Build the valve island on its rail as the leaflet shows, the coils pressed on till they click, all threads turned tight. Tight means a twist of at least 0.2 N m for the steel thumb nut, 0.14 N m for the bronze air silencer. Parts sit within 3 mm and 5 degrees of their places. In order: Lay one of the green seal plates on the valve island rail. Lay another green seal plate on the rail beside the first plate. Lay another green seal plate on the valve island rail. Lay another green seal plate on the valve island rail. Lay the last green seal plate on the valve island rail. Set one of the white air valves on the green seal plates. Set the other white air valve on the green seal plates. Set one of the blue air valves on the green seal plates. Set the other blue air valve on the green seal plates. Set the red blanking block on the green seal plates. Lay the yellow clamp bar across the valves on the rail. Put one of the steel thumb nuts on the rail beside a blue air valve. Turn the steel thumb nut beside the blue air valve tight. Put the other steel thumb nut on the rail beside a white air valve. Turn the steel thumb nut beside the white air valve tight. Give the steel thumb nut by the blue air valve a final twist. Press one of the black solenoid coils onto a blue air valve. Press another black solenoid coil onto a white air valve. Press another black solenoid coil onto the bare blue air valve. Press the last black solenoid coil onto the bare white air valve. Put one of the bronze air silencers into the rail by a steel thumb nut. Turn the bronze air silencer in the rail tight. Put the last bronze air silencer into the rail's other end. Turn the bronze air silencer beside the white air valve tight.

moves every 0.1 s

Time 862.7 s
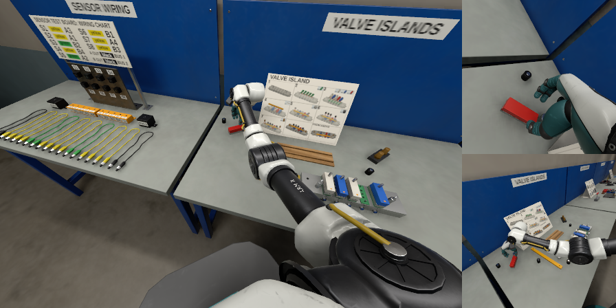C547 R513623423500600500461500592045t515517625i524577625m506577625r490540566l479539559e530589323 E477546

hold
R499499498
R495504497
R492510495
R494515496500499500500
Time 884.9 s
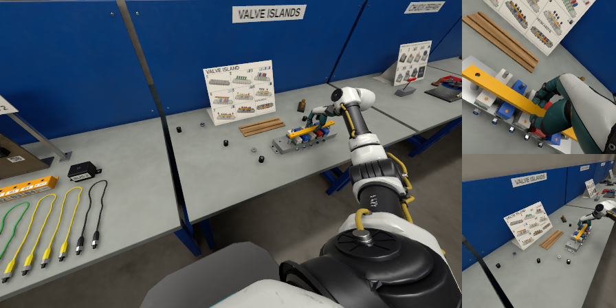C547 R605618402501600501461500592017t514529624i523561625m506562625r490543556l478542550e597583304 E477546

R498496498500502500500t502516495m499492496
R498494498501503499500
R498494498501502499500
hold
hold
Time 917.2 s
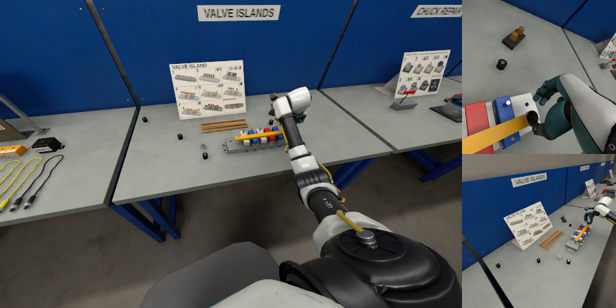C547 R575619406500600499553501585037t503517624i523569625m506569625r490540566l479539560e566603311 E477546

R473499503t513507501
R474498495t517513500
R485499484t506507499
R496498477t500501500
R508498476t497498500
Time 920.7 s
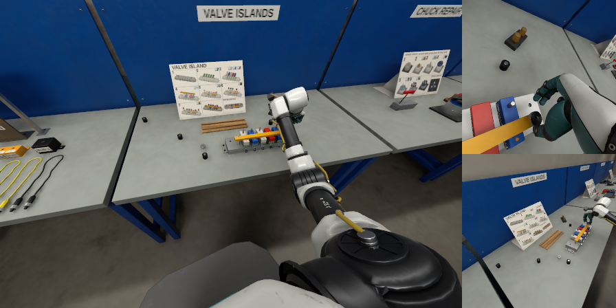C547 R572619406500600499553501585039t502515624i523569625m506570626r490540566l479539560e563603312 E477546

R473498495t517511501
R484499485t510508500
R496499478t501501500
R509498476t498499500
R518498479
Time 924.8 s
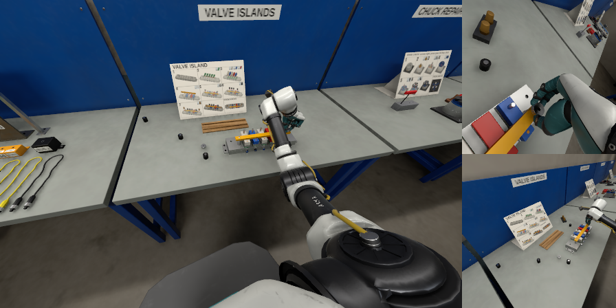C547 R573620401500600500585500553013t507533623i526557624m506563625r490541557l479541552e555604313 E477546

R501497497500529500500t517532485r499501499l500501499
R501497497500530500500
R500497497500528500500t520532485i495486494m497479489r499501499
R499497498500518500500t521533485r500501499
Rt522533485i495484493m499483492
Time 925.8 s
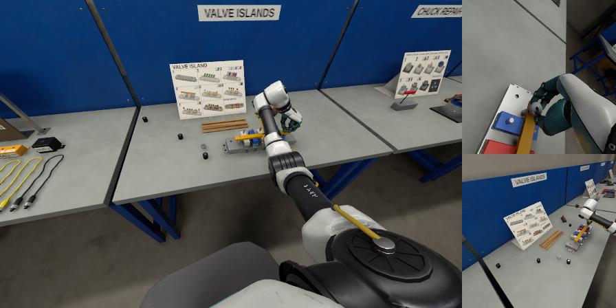C547 R573620401500600500600500509012t506533622i526561625m505559624r490542556l478542551e546595321 E477546

Rt500496500i499503500m499503500
R498497499500500500500t501495500i500505500m500504500
Rt506490501i499510500m501510500r500500503l501498502
Rt508492501i498509500m501511500r500499504l501497503
Rt507495501i499505500m502507501r500498507l500498505
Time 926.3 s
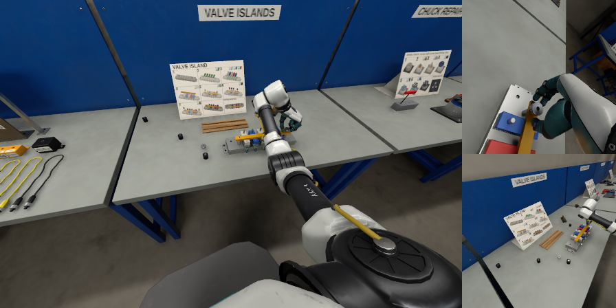C547 R573619401500600500600500509032t510523623i524571625m505570624r490542559l479540553e545594321 E477546

R500498498500497500500t504499501i499500500m501501501r500500504
R500498499500481500500t502501501r500500504l500500502
R500498499500463500500i500499500r500500502l501500502
R500498498500454500500r500500502
R500497498500452500500t501500500r500500502l500500502
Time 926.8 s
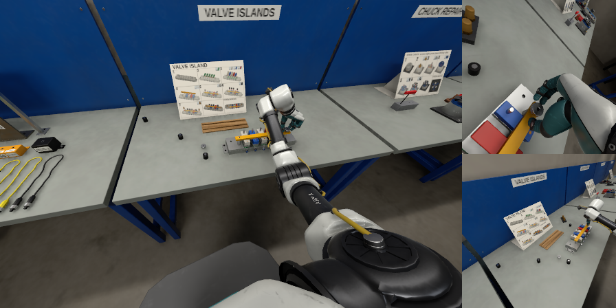C547 R573619401500600500586500551033t514523624i524571625m506571625r490541564l479539558e554603314 E477546

R500497498500452500500l500500502
R499497499500455501500r500499501
R498497499500472501500
hold
hold
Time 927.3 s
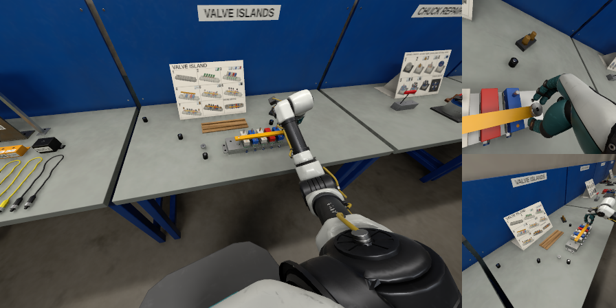C547 R573619401501600500541500591033t515523624i524571625m506571625r490540566l479539559e570606307 E477546

R499498499
hold
hold
R501498499
R501499499
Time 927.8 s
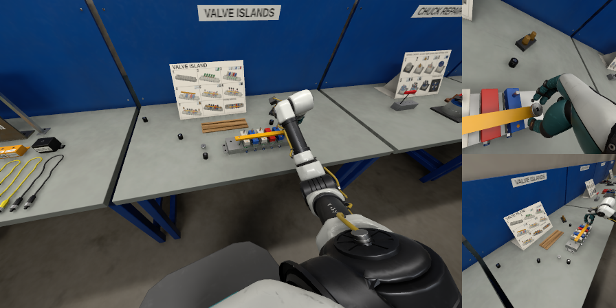C547 R573619401500600500542500591033t515523624i524571625m506571625r490540566l479539559e571606306 E477546

hold
hold
hold
Rt500505500i500496500m501495500
hold
Rt500505500i500496500m500495500
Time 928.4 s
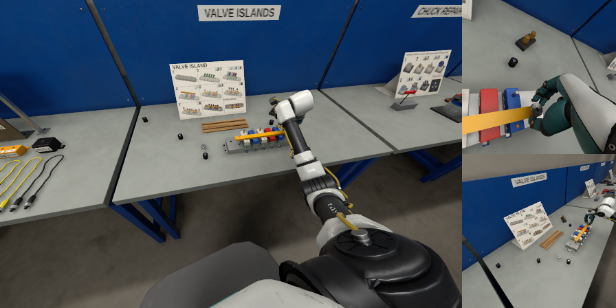C547 R573619401500600500542500591026t515526624i524568625m507567625r490540566l479539559e571606306 E477546

Rt500504500i500496500m500495500
Rt500501500i500496500m500495500
Rt500499500i500496500m500495500
Ri500496501m500499500
Ri500496501
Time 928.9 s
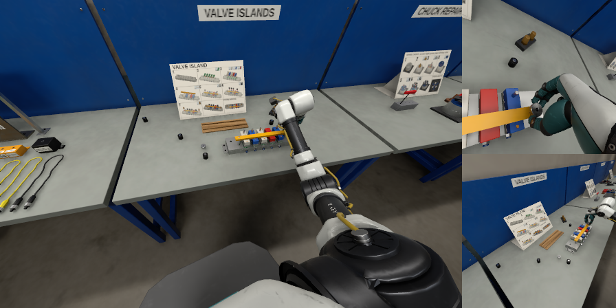C547 R573619401500600500542500591021t515526625i524562626m507563626r490540566l479539559e571605306 E477546

R499498498500499500500i500495500
Rt500508498i499496498m500495498
Rt502521494i498490496m499489496r500500498l500501498
Rt503531488i497484493m499484493r500500497l501500497
Rt504536484i497481492m499482491r500500497l501501497
Rt503529489i497485494m499485493r500500497l501501498
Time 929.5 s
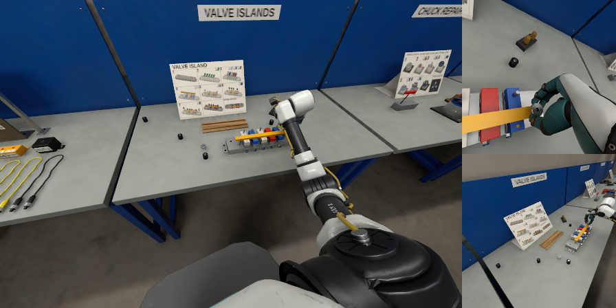C547 R573619401500600500541500591015t516530624i524560625m507562625r490540563l479539557e572606306 E477546

R500497498501507500500t502524491i497487495m499487494r500500497l501500498
R500497498500518500500r500500497l500500498
R500497498500526500500t503528489i498485494m499485493r500500497l500500498
R500497498500529499500t505532486i497484493m498482491l500500498
R500497498500529499500t507534485i497483493m498480490r500501497l500501498
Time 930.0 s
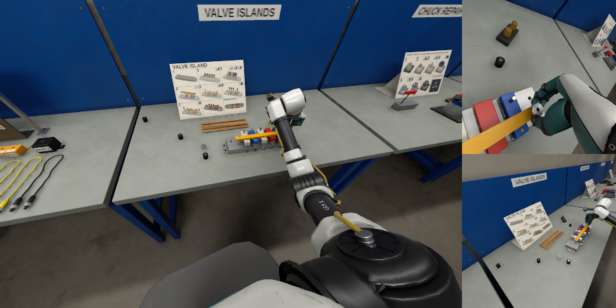C547 R573619401500600500568500573015t511531623i524559625m507562625r490540559l479540554e562606310 E477546

R500497498500529500500t509534485l500501498
R501497497500529500500t512533485m499480490
R501497497500529499500t514533485r499501499l500501499
R501497497500529499500t517533485m498479489
R501496496500530500500
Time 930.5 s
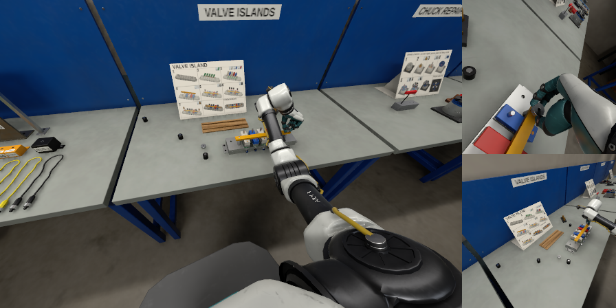C548 R573619401500600501595500530011t504533622i526555624m503562625r490542557l478542551e550599317 E477546

R501496496499524500500t521532485r500502499
R502496496499513499500i494485493m506483491
hold
Rt523530486i493484492m504481490
Ri494478490m499484492
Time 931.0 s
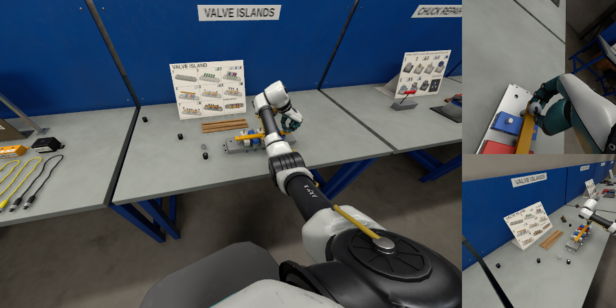C547 R573619400501600500600500509011t508533623i525561626m507558624r490543556l478542551e546595321 E477546

Rt510517494i497488495m499493496
Rt498501499i505497499m501504501
Rt497499499i508500500m501507502
Rt497497500i504502500m500508502
Rt502492500i502509499m500513501r500499502l500499501
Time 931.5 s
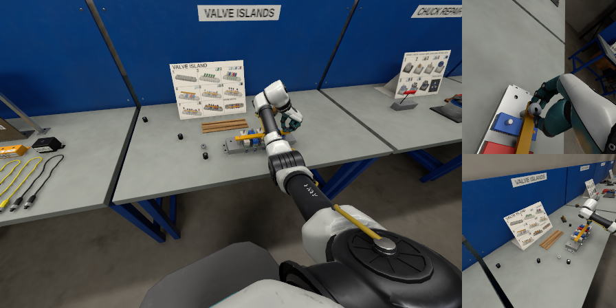C547 R574619401501600499600499508017t506530622i526563626m506561624r490543556l478542551e545594321 E477546

Rt507487501i500514499m500517500r500498505l500500503
Rt508488501i498510500m500514500r500499504l500499504
Rt505495501m500505500r500497504
Rm500499501r500498504l501497504
Rt501502501i499499500m500497501l501498503
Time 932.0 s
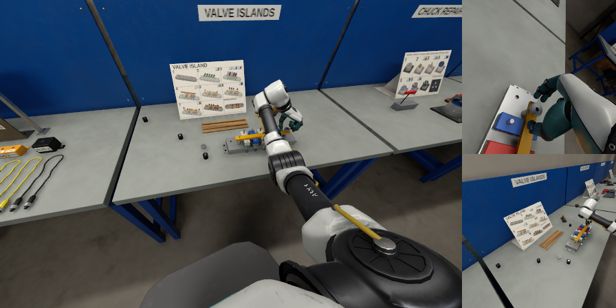C547 R573619401500600500600500508042t514518624i524575625m506576625r490540562l478540556e545594321 E477546

R499491499r500500502l501499503
R497479499500499500500r500500502
R487473497501492500500l500500502
R470478495500481500500
R457488493500473500500r500501501
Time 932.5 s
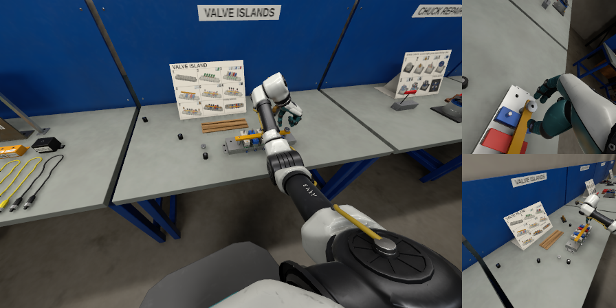C547 R570612400500600500599500517040t515519625i524574625m506574625r490540565l479539559e543595320 E477546

R453494492500470500500
R452497492500469500500
R453498493500469500500
R453499493500469501500
R452499493500468501500
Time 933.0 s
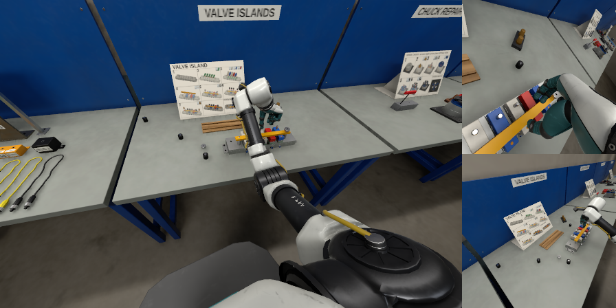C547 R542610397500600500570500571040t515519625i524574625m506574625r490540566l478539560e535605313 E477546

R452498493500469500500
R453498493500470500500
R452498492500469500500
R452498492500469501500
R452498493500469501500
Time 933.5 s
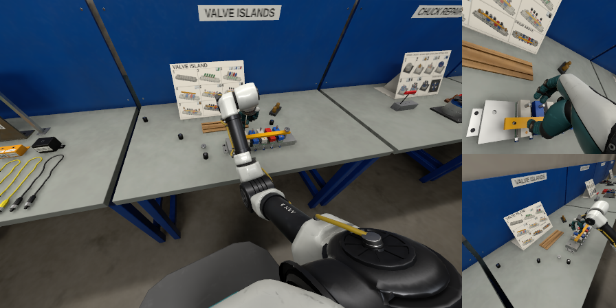C547 R519610394501600500525500597040t515519625i524574625m506574625r490540566l478539560e524609307 E477546

R453499493500469500500
R453498493500469500500
R453498493500469501500
R453498493500469501500
R453499493500469501500
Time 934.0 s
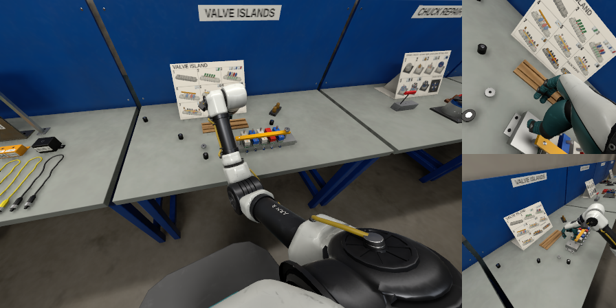C547 R492610391500600500463500593040t515519625i524574625m506574625r490540566l478539560e515607305 E477546

R452502493500469500500
R452510492500469500500
R460522493500474501500
R473537495500482501500
R485543497500490500500
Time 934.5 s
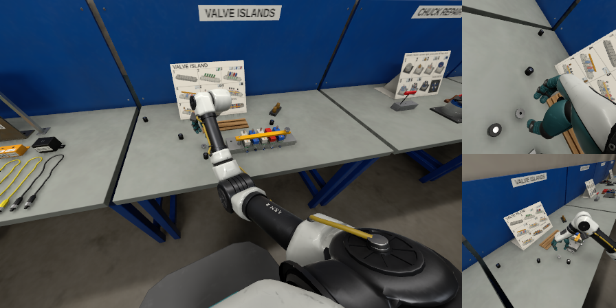C547 R470619388500600500423500564040t515519625i524574625m506574625r490540566l478539560e509604305 E477546

R494537498
R499523498
R501509498
hold
R500498499500500500500
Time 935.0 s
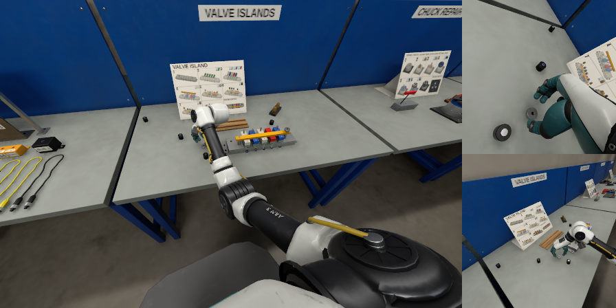C547 R469631387500600500421500561040t515519625i524574625m506574625r490540566l478539560e509607302 E477546

hold
R501502501
R503509504
R503514505
R502516502
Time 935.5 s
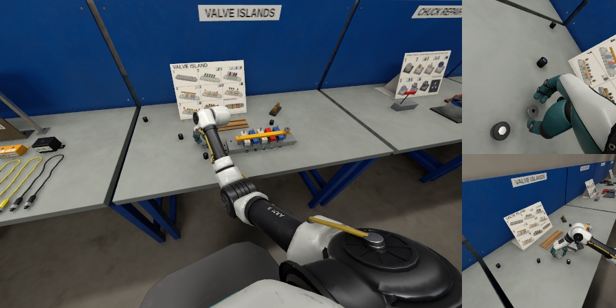C547 R470635389500600500421500561040t515519625i524574625m506574625r490540566l478539560e511607303 E477546

R500512499
hold
hold
hold
R500499499
Rt500512500i500489500m500488500
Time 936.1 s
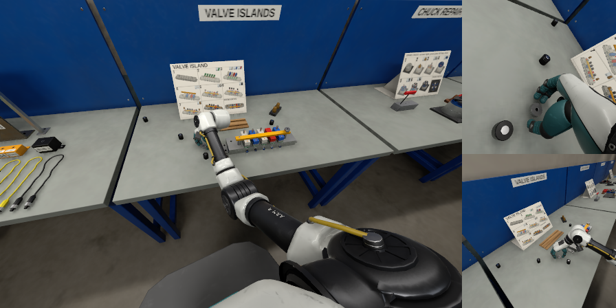C547 R470638389500600500421500561040t515519625i524574625m506574625r490540566l478539560e511608302 E477546

hold
Rt500508500m500492500
Rt501505499i500498500m500498499r500500499l500500499
Rt501510497i499496499m500496498r500500497l501500498
Rt502516495i499493498m500493497l501500497
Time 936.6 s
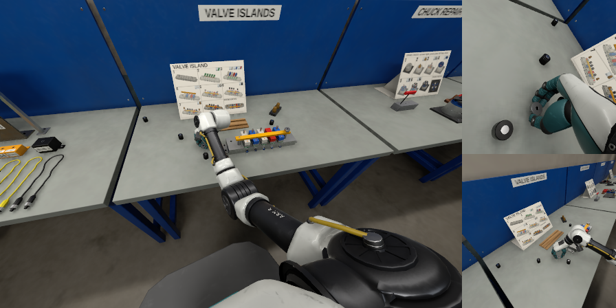C547 R470638389500600500421500561019t515530624i524565626m506564625r490540565l479539559e511608302 E477546

R499496499r500500497
R499493499t501514496i499491497m500492497r500500497l501501497
R499485499r500500497
R500474498r500500497l501500498
R502460498r500500497l500500498
